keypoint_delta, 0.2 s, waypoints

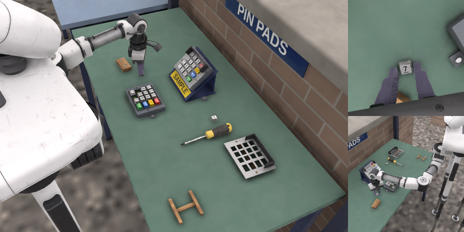R -136 884 1095, 1 100 1, -4 1 -100, 26. Base. Camera 913, 1 73 68, 100 -1 0

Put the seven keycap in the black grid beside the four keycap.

R500505501500500485500500513 B500500500
